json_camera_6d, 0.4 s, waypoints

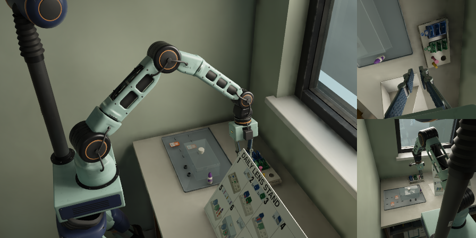R 265 176 1464, 11 91 40, 95 -21 22, 20. Base. Camera 1110, -4 -82 -58
{"arm": {"position": [0.265, 0.176, 1.464], "rotation": [-0.289, -0.360, 0.887, 0.951, -0.214, 0.223], "gripper": 0.020}, "base": [0.000, 0.000, 0.000]}

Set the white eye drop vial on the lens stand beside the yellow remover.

{"arm": {"position": [0.126, 0.194, 1.488], "rotation": [-0.260, -0.360, 0.896, 0.960, -0.192, 0.201], "gripper": 0.034}, "base": [0.000, 0.000, 0.000]}
